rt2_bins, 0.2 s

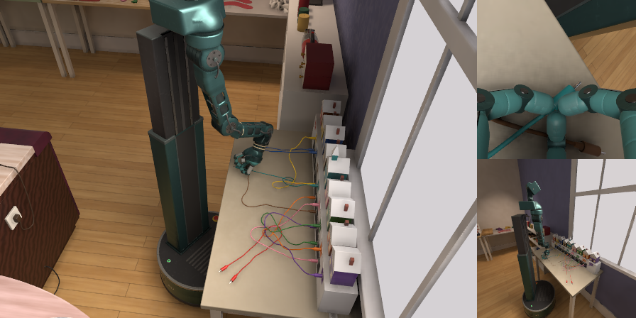R 87 198 7, -50 -24 -83, -76 58 29, 7, tips 0 -12 137, 10 6 136, -10 6 136. Base. Camera 939 -867 1309, -47 57 -67, 77 64 2

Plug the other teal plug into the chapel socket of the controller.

0 128 128 133 128 128 128 255 128 128 128 127 127 127 129 128 127 128 128 128
